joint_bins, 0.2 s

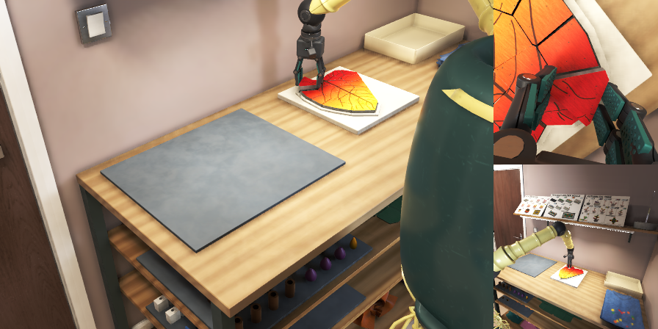R joints 125 31 15 81 -41 -51 75, 848 -442 61, 1 -1 -100, 90 44 0, 57. Torso joints 595. Base. Camera -217 861 855, 60 -57 -56, -70 -71 -3

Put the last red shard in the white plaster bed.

127 128 128 128 128 129 128 112 128 128 128 128
